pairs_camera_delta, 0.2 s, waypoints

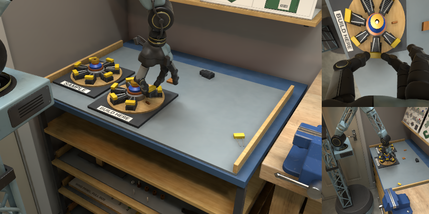R -35 -80 1236, -12 74 66, 74 -38 56, 29, tips 0 -27 175, 30 95 176, 0 26 177, -30 94 177. Camera 718, 0 -84 -54

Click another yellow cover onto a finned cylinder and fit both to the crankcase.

position x=+0 y=+28 z=+12 rotation rx=+3.2 ry=+1.7 rz=-3.4 grip=-15 thumb thumb_x=+0 thumb_y=+15 thumb_z=-5 index index_x=+0 index_y=+1 index_z=-1 middle middle_x=+0 middle_y=-22 middle_z=-8 ring ring_x=+0 ring_y=+1 ring_z=-1
